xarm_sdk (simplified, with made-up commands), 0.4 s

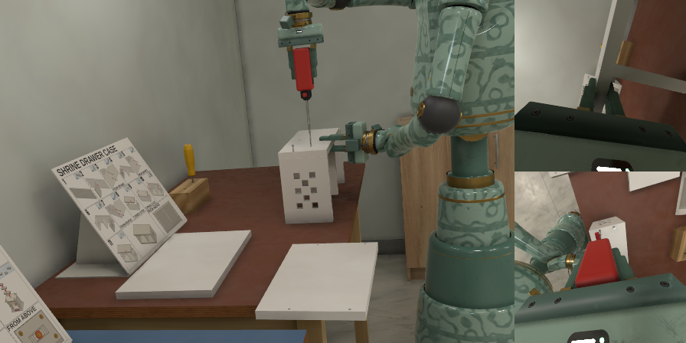R 423 127 1202, 0 -1 -100, 100 -7 0, 42. L 394 -11 992, 95 -31 0, 0 -2 -100, 17. Base. Camera 301 1728 1297, 16 -96 -21, -98 -14 -11
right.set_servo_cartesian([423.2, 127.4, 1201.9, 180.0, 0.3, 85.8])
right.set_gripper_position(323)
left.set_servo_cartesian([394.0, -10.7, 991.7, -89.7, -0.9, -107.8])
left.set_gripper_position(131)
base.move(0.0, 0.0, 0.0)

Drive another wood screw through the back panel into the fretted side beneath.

right.set_servo_cartesian([422.3, 129.0, 1192.4, 179.9, 0.3, 85.8])
right.set_gripper_position(246)
left.set_servo_cartesian([394.2, -10.6, 993.0, -88.5, -2.9, -108.0])
left.set_gripper_position(0)
base.move(-0.2, -0.1, 0.0)
